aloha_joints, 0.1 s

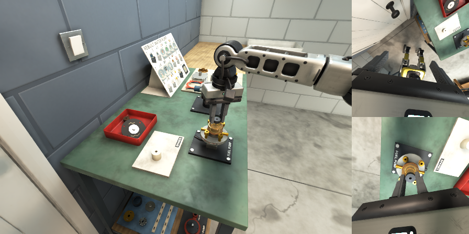R joints 94 63 -92 93 -88 91 -133, 461 -348 134, 0 0 -100, 28 96 0, 25. L joints 156 22 -124 78 -33 104 -136, 380 136 458, 0 0 -100, 0 -100 0, 110. Torso joints 433. Base. Head -25 36. Camera 119 -37 461, 73 -34 -59, -42 -91 0
[2.729, 0.383, -2.165, 1.354, -0.571, 1.813, -2.379, 1.00, 1.634, 1.095, -1.603, 1.628, -1.539, 1.594, -2.330, 0.23, 0.433, 0.000, 0.000, 0.000, -0.437, 0.628]

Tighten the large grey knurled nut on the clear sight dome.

[2.728, 0.386, -2.166, 1.362, -0.572, 1.806, -2.377, 1.00, 1.642, 1.093, -1.621, 1.624, -1.536, 1.582, -1.801, 0.18, 0.435, 0.000, 0.000, 0.000, -0.436, 0.628]
